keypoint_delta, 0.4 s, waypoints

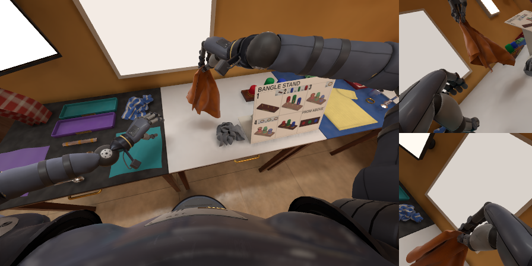R 14 277 454, -32 87 38, -56 -50 66, 0, tips 16 39 126, 22 52 126, 6 53 127, -12 47 122, -27 49 109. L -187 497 340, 36 74 56, -40 67 -62, 62, tips 15 -8 124, 21 -85 125, 4 -86 125, -12 -86 122, -27 -86 110. Base. Head -3 58. Camera 1429, 0 85 53, 100 0 0

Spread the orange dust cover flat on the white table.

R500500500t505545473i495473487m498484491r500501500 L500500500502497503498503497t500500500i500500500m500500500r500500500l499497499 B500500500
